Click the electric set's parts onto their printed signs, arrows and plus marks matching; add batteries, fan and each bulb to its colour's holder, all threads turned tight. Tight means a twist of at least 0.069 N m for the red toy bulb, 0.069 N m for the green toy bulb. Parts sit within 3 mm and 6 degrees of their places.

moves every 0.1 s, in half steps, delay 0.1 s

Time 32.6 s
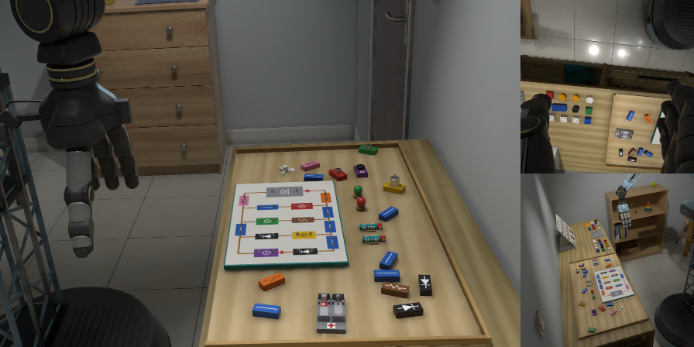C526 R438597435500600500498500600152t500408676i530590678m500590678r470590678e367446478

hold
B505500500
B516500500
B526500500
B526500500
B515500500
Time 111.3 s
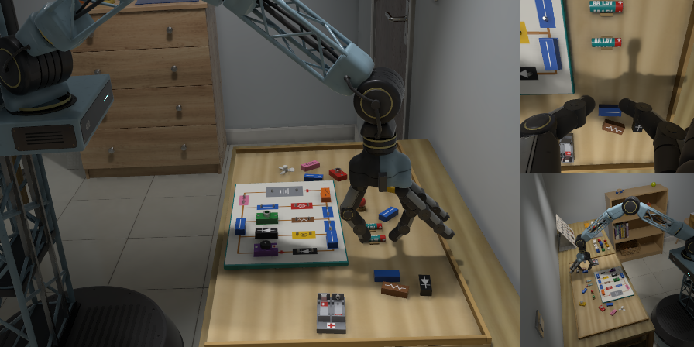C526 R554654498503600500599497490033t500471676i530625657m500527678r470622659e458531531

R556506436499506502500
R551514440498506500500
R543524450498504500500
R527532468
R511536487500502500500
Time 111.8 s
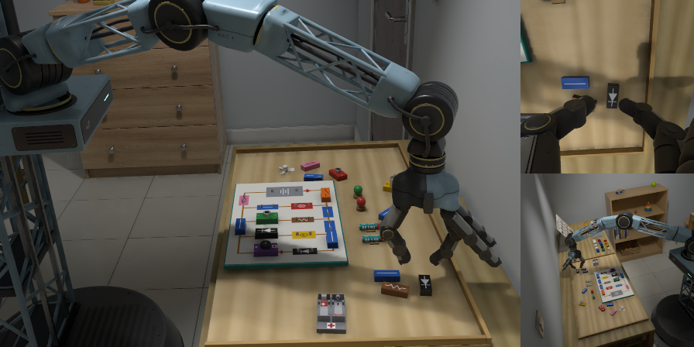C526 R567656483501600500599499485033t500471676i530625657m500527678r470622659e465552529

R503522497
hold
hold
hold
R500514500t500503500m500498500r500502498
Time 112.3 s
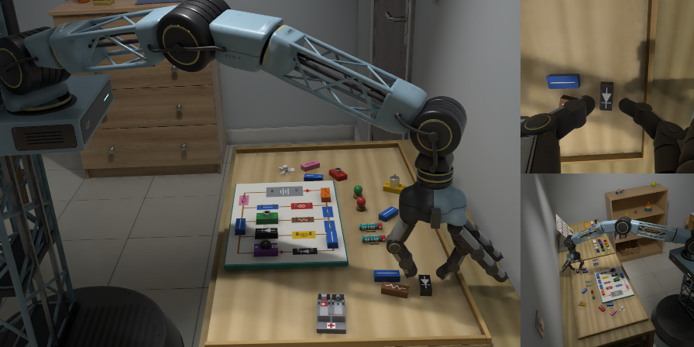C526 R568661482501600500599499484033t500471676i530625657m500527678r470622659e467559528

R500528500t500506500m500495500
R500532500m500495500
R500522500t500506500m500495500r500503497
R500512500t500506500m500495500
Rt500506500m500495500
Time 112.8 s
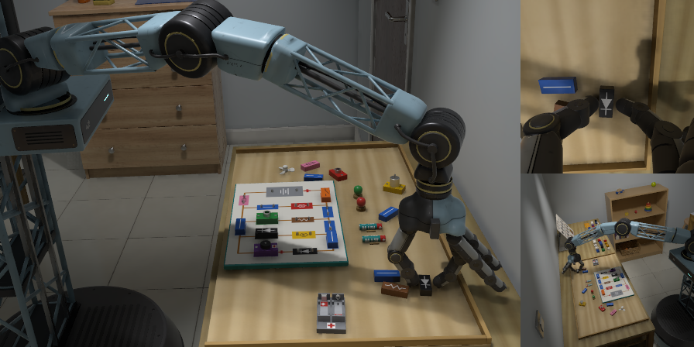C526 R568667481501600500599499484021t500477676i530625657m500521678r470621660e468563528

Rt500501500m500499500
Rt500504498i500499501m500493497r500503497
R500502500t500509496i500495504m500486494r500499501
Rt500512495i500491507m500482492r500495504
Ri500492506m500483493r500493506
Ri500492506r500492506
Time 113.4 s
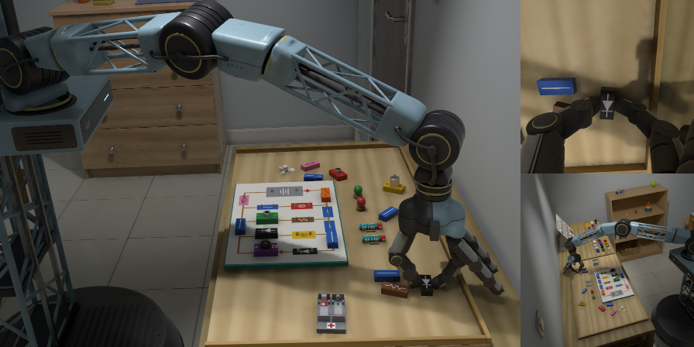C526 R568667481501600500599499484015t500480676i530618663m500519677r470617664e468563528

R500496500i500492505r500493505
R497476503500508500500i500492505
R487454507500516500500i500492505r500499501
R468452519500528500500i500492505
R450462529500538500500i500492505
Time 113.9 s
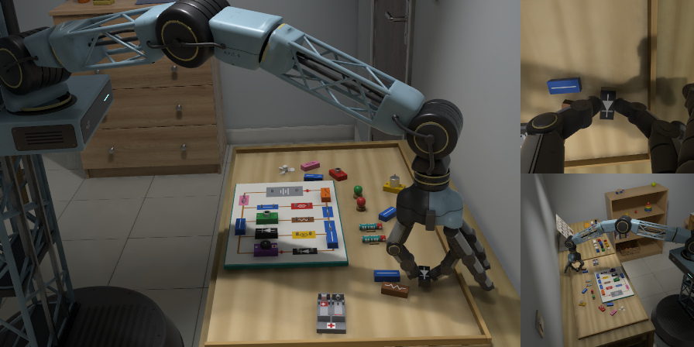C526 R567661483501600500597499476015t500480676i530606670m500519677r470607671e467557528

R437472537500546500500i500491504e460392504
R426480541500554500500e459396508
R419492545500562500500i500495502e462402522
R412496551500570502500
R403498558502580501500
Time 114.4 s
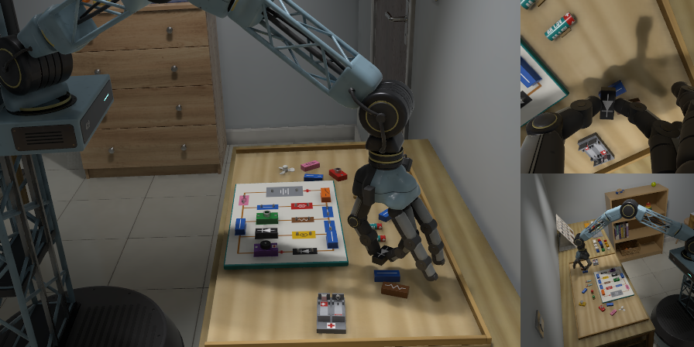C526 R545656494501600499569498428015t500480676i530595676m500519677r470608670e455524534

R397500559502582501500
R395500560502580501500
R405502555500570502500
R415504548500556502500
R439514536500538502500
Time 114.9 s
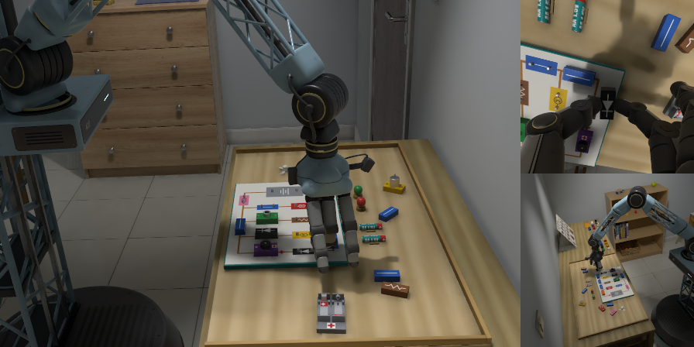C526 R521657508502600499512499401015t500480676i530595676m500519677r470608670e449507546

R464526521500522502500
R486526510500510502500
hold
R500500500
hold
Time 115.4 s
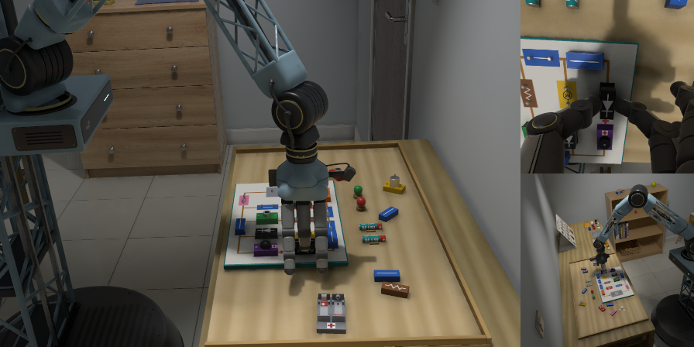C526 R514661512501600499497499400015t500480676i530595676m500519677r470608670e449504550

hold
hold
R502502501
R502504501
R502508501
R500508500
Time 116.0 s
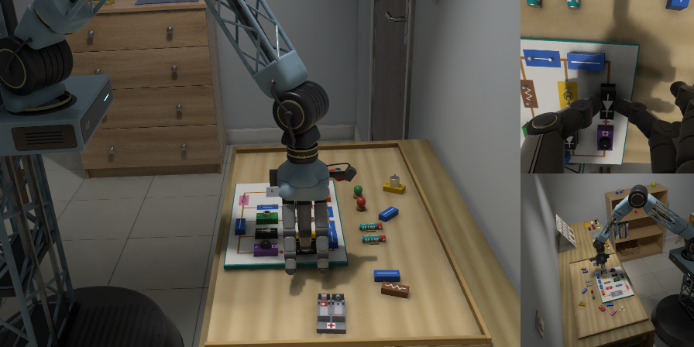C526 R515661512501600499497500400015t500480676i530595676m500519677r470608670e449504550

R500512500
R500512500
R500508500
hold
hold
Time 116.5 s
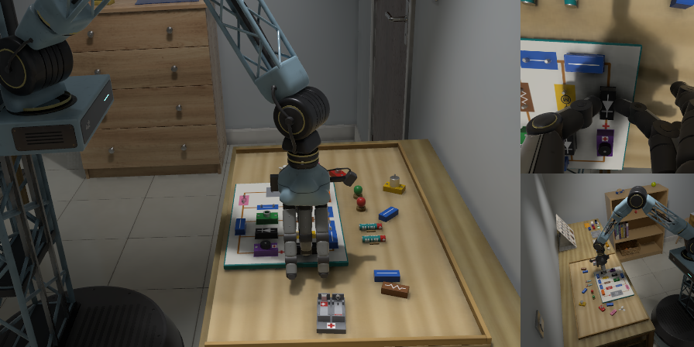C526 R515664512501600499497499400015t500480676i530595676m500519677r470608670e450506549

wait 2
Rt500506498m500491497
R500500500t500500499m500499500
R500498500t500499500m500501500
hold
Rt500499500m500501500
R500496500t500499500
R500484502498500500500t500495500i500502499m500505500r500501499
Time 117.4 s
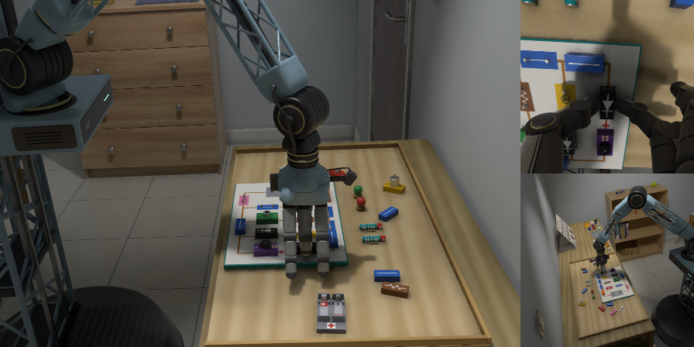C526 R515664512501600499497499400020t500478676i530595676m500521678r470608670e450506549

R500474500494500500500t500493500i500515492m500506500r500508494
R498474486492498500500i500520489r500512491
R498482469492498500500i500520488r500511491
R497496464494500501500i500514490r500509493
R497506472i500510492r500506495
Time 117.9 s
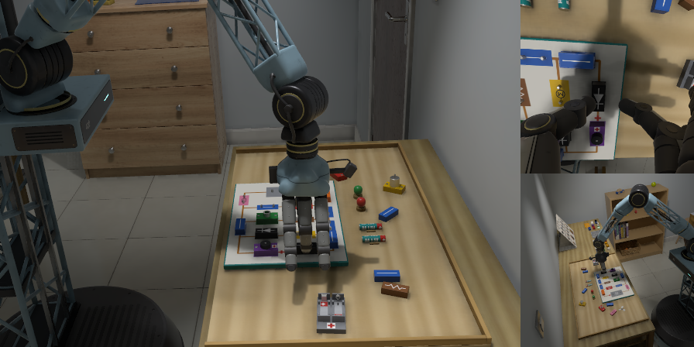C526 R515659508501600494498494400032t500471676i530616664m500527678r470619662e449503553

R498516484
R499524494i500504496
R500530498
R500540498e514520490
R499540496t500499502r500500499e515520494
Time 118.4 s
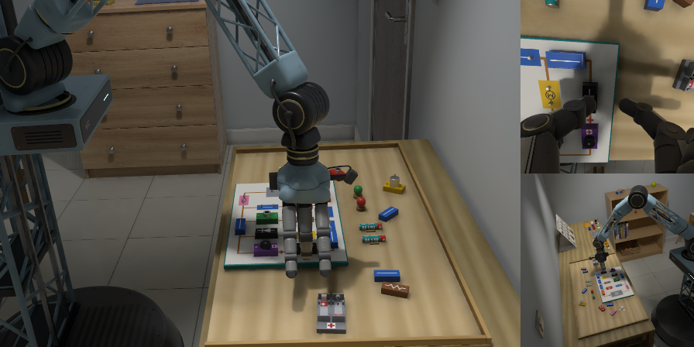C526 R514661505501600495498495400032t500472674i530624657m500527678r470624657e450505550

R499538494t500498503e517518502
Rr500501498e518518508
R499536494492502500500t500497504r500503497
Rt500496504r500503497
Rt500496505
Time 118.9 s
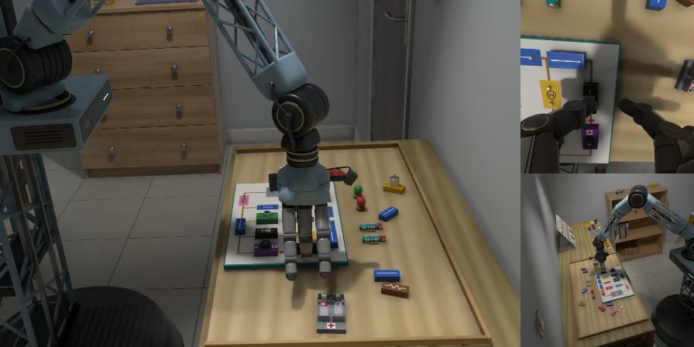C526 R514661505501600497498497400031t500472674i530624657m500527678r470620661e449505548

R499534494t500493505m500503500r500503497
R499512494t500488504m500507500r500503497
R501490498t500483503m500510500r500503497
R513476495492490500500t500479502m500511500r500503497
R527466485496478499500t500485500r500504497
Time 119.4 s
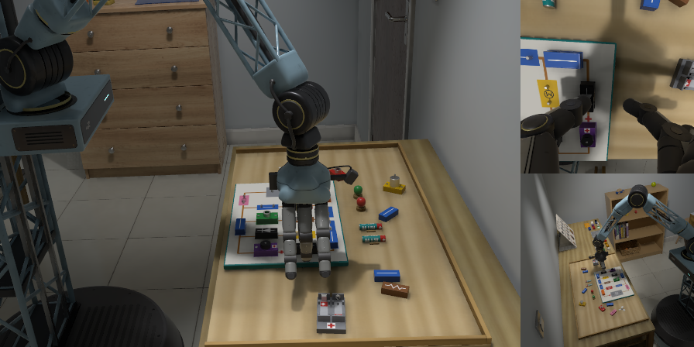C526 R515659504501600495498495400050t500461678i530624657m500535678r470617664e449504549

R555474463498456500500t500497498
R577490445502438501500t500504498
R588498441504424501500r500505496
R588500439504420501500r500505496
R586500441502420501500
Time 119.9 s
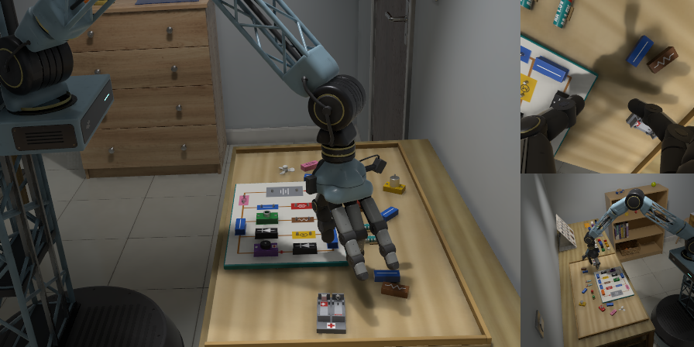C526 R532654493502600497549496413061t500456676i530624657m500540678r470622660e450512539

R587504443502422501500
R577512447502434501500r500502498
R565520455502448500500
R542530471500464500500
R519534485500480500500
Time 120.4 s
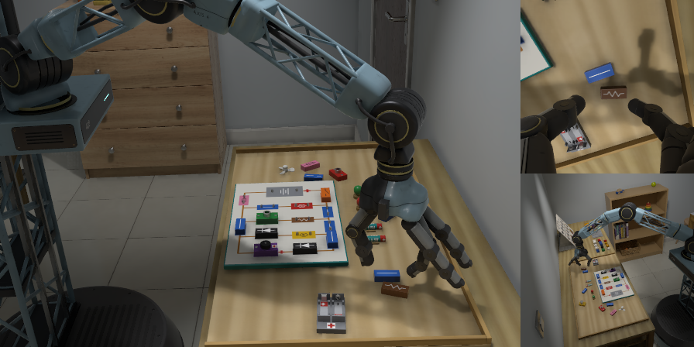C526 R553657480501600500590499457061t500456676i530624657m500541678r470623659e457536525

R506526499500492498500
R502510501
Rr500503497
hold
hold
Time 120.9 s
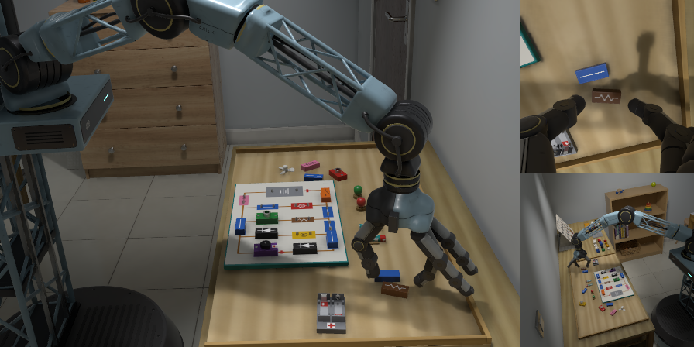C526 R554661479501600500593499462061t500456676i530624657m500540678r470623659e459543524

hold
R500514500t500503500m500497500r500502498
R500528500t500505500m500495500e502520491
R500532500t500505500
R500524500t500505500m500495500
R500512500t500506500m500495500
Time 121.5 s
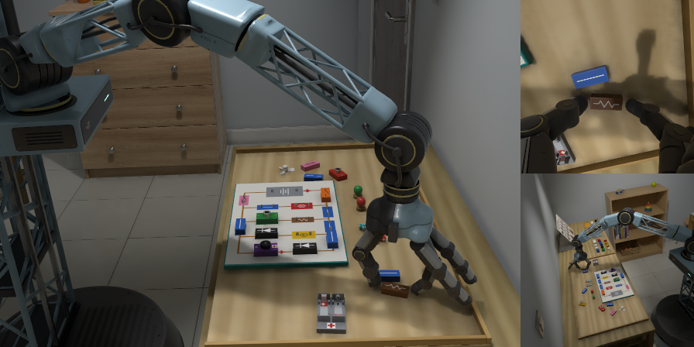C526 R554666479501600500592499462052t500460676i530624657m500536678r470621660e459546523

Rt500506500m500495500
Rt500506500m500495500
Rt500502499m500497499
Rt500506498i500498502m500490497r500501499
Rt500511497i500495504m500484495r500497503
Rt500513497i500492506m500483495r500493505
R498496500i500492506m500483496r500492506
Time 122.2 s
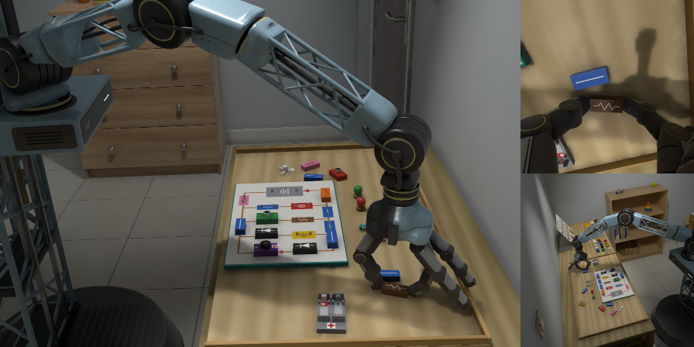C526 R554667479501600500592499462043t500465676i530621659m500531677r470619662e459547523

R497474503500498500500i500492506r500492506
R491454513500496500500i500492505r500492505
R476446543500492500500i500492505m500482495r500492505
R457454575500488500500i500492505
R446472596500486500500r500493504
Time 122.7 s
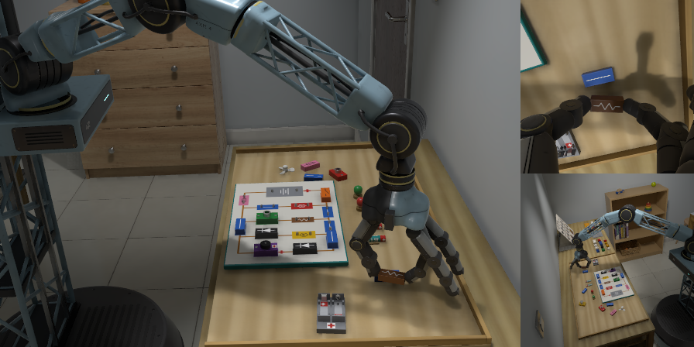C526 R551660483501600500594499465042t500466676i530610667m500532678r470607670e457538524

R442488604500484500500i500494504
R440498606500482502500i500494503
R439498608500482502500i500494503r500497502e473434534
R439500608500482502500i500494503r500497501
R440500604502482501500
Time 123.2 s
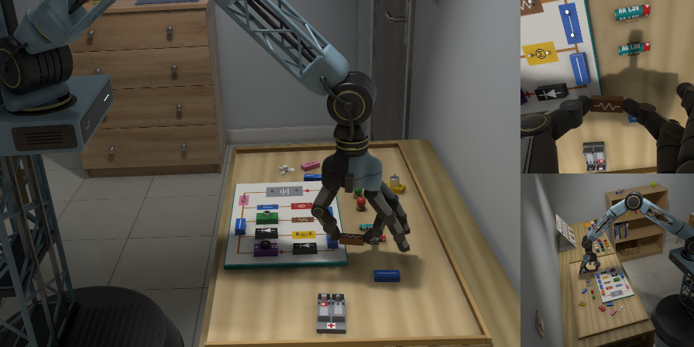C526 R536656510502600499598498479042t500466676i530600673m500531678r470600674e448514535

R442500604502484501500i500496502
R441500602500484502500i500497502r500497501
R447502592500486502500
R458506577502490501500
R472518551
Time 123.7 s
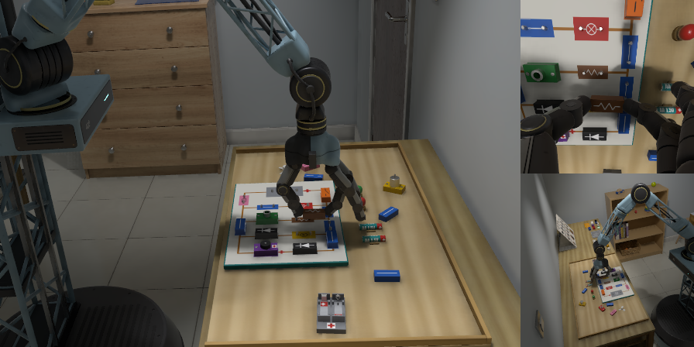C526 R520657537502600499600498495042t500466676i530595676m500531678r470596676e443500546

R484528527500498502500
R494522510
hold
hold
hold
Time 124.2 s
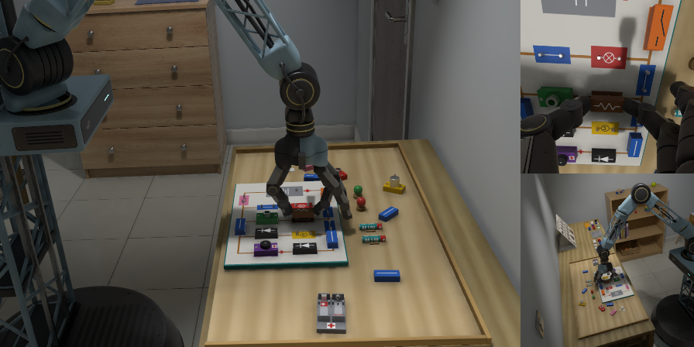C526 R515661544501600500600499497042t500466676i530595676m500531678r470595676e444500549

R500502502500502500500
R499504502500504500500
R498506500
R500506500
R500508500
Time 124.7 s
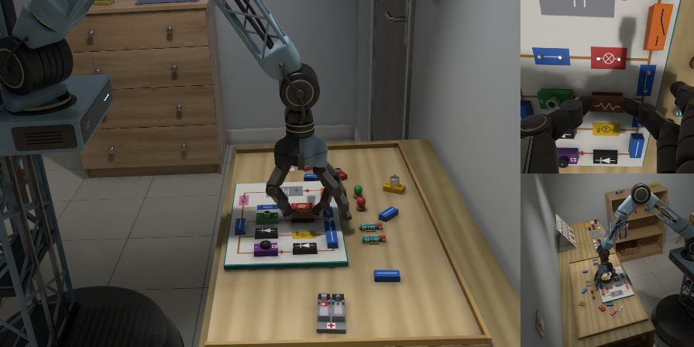C526 R515662544501600500600499495042t500466676i530595676m500531678r470595676e445501549

R500510500
R500508500
hold
hold
Rt500508498m500486496
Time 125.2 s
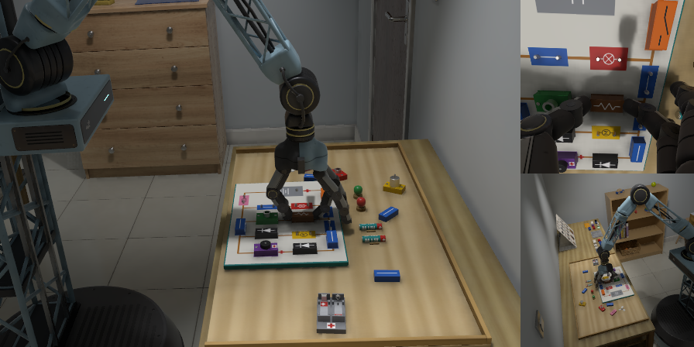C526 R515664544501600500600499495042t500466676i530595676m500532678r470595676e446502549

R500498500t500503499m500495499
Rt500499500m500501500
R500498500
Rt500499500
R500496500t500499500m500501500
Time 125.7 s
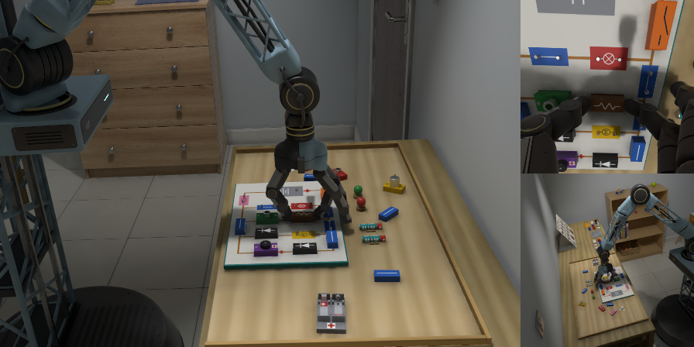C526 R515664544501600500600499495046t500464676i530595676m500533678r470595676e446501549

R500484500501500496500t500497500m500502500
R500474500500500494500t500495500i500510495m500505500r500510495
R510474499500500494500t500496500i500519489m500504500r500517491
R522482498499500494500i500520488r500517490
R532492496499500496500t500499500i500518488r500516489
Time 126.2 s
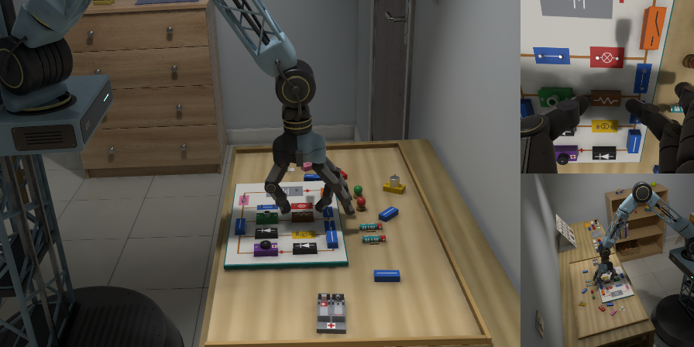C526 R516659544504600500600496496053t500460676i530604672m500537678r470604672e443498549

R536498495499500496500i500511492r500514490
R534504496i500508494r500510492
R524508498501500498500r500506495
R512514499i500503497e509514487
R504520499i500501499e510514491
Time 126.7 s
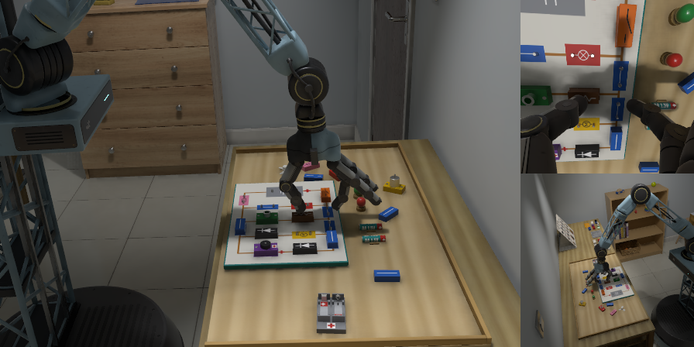C526 R525659543507600500600493496055t500460676i530624658m500538678r470624658e446502548

R500528500e514516497
R500538502e516520496
R502536500e514518497
Re510514498
R502534500t500498503
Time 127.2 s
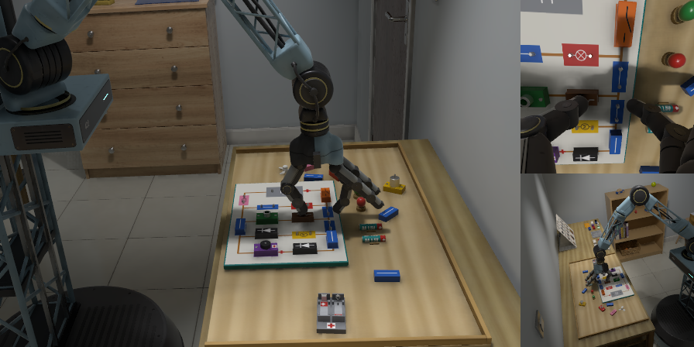C526 R525661543504600500600496495054t500461674i530625657m500538678r470624657e448504548

hold
R500528500t500495504m500502500
R500508500
R501484504t500494504m500502500
R499468519498502492500t500494503
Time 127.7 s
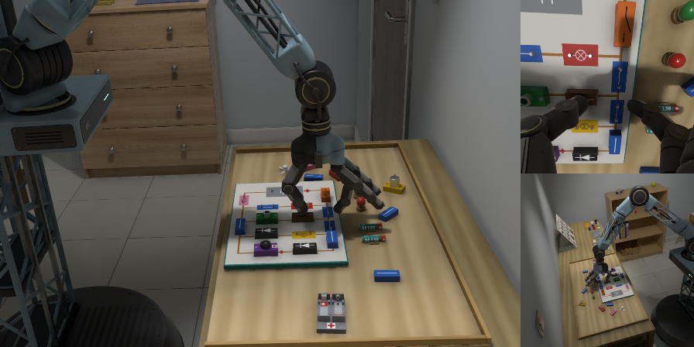C526 R525660543504600500600496495056t500460676i530625657m500539678r470624657e447503548

R500460539499504494500t500498500
R503472576500506498500t500501498e496474542
R504490604500508502500t500502498
R505498625501508504500
R504498631501510504500
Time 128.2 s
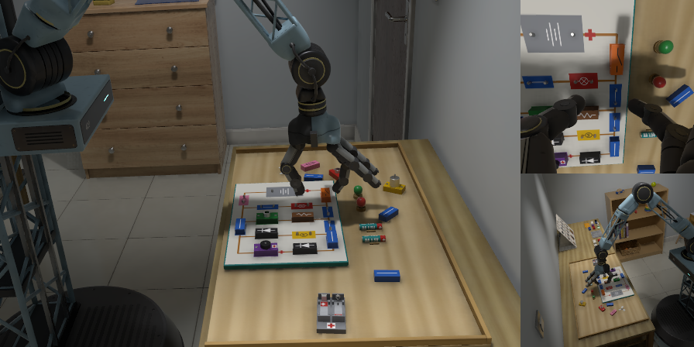C526 R525654558506600500599494491060t500456677i530625657m500540678r470624657e446497558

R503500627501512506500
R504502623501510506500
R505512610501508504500
R503522592500506502500
R502534555500504502500
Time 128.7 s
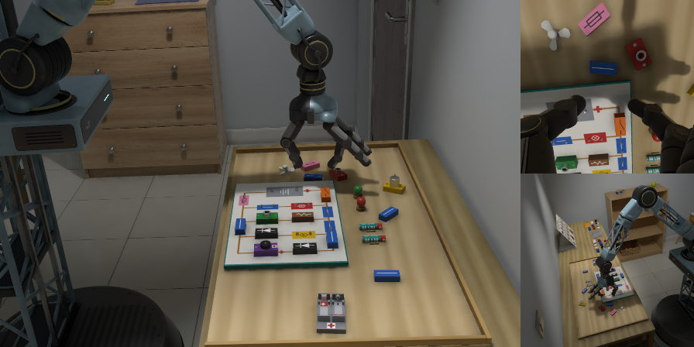C526 R526655594502600500598498481060t500457676i530625657m500540678r470624657e453498581

R501538527500502502500
R500526506
hold
hold
hold
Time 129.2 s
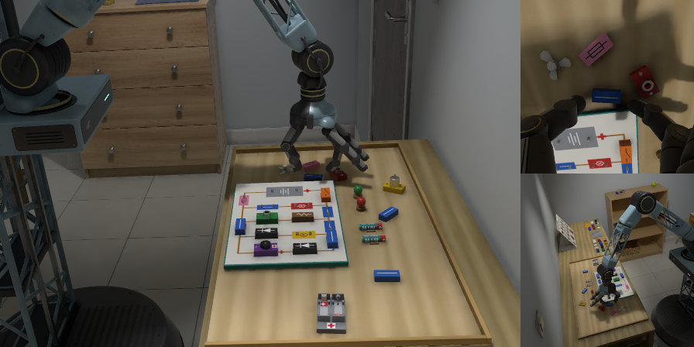C526 R526661599500600500598500480060t500457676i530625657m500540678r470624657e456501583

hold
R500514500t500504500m500497500
R500528500t500505500m500495500
R500532500500502500500t500505500m500495500e517520496
R500524500t500506500m500495500
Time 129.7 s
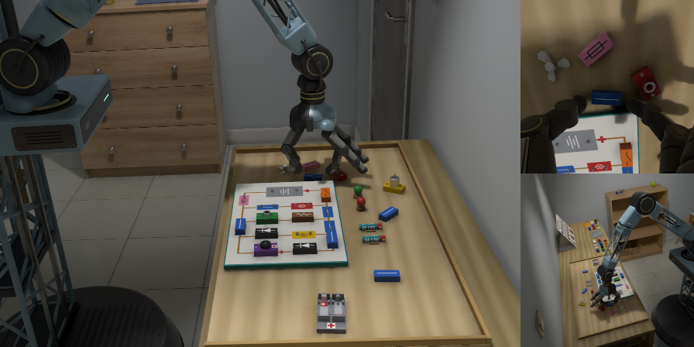C526 R526664599501600500598499480055t500459676i530625657m500538678r470624657e458503583

R500512500t500506500m500495500
Rt500506500m500495500
Rt500501500m500499500
Rt500504498i500498501m500493498r500499501
Rt500509497i500494505m500486496r500494505
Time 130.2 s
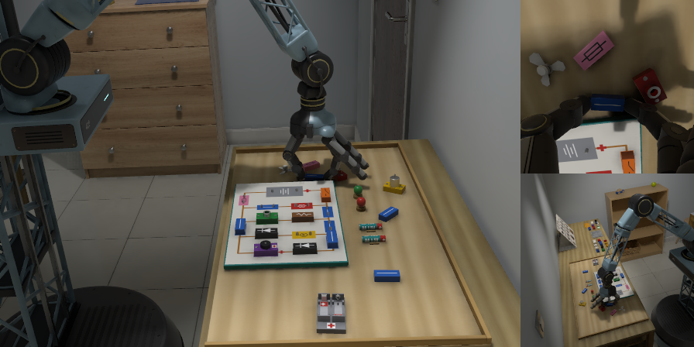C526 R526667599501600500598499479045t500465676i530624657m500534678r470624657e459505583

Rt500512497i500493506m500481495r500493506
Ri500492506r500492506
Rt500512497i500492506r500492506
R500496498i500492506r500492506
R497478497500498500500i500492505r500492505
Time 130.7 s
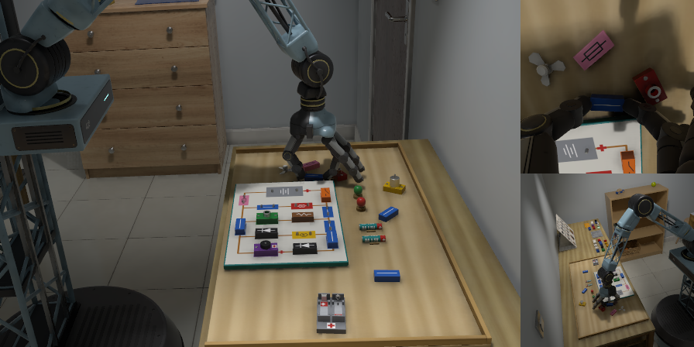C526 R526667599501600500598499479042t500466676i530614666m500532678r470614665e459505583

R491456488500496500500i500492505r500492505
R470448462500494500500i500492505r500492505
R446454435500492500500i500492505r500492505
R433472414500488500500i500492504r500492504
R427490407500486500500
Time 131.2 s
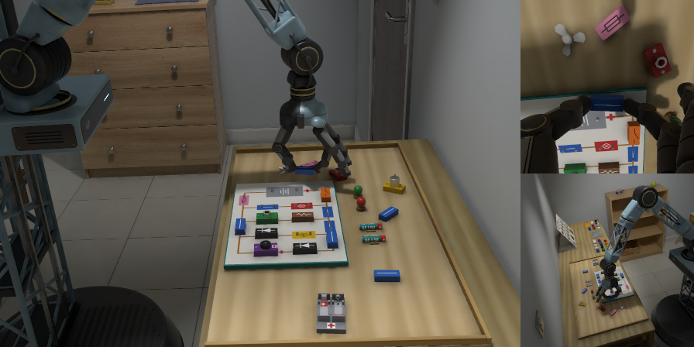C526 R518657589501600500599499484042t500466676i530601673m500532678r470602673e451496578

R424500406500488502500
R427502409500488502500i500497501r500496501
R436502419500490502500
R446508433500492500500
R464518455
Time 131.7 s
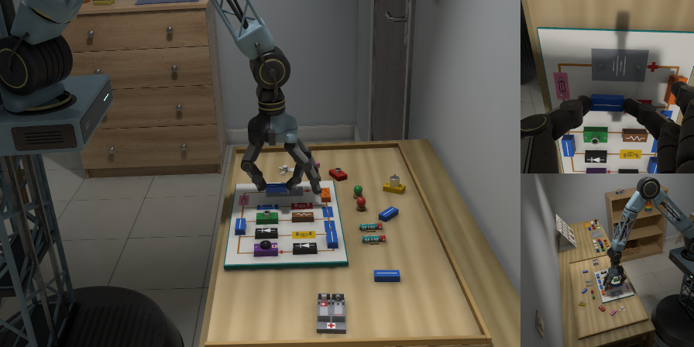C526 R500657565501600500600499495042t500466676i530595676m500532678r470594676e439490563

R480526476499498502500
R494520491499498502500
hold
hold
hold
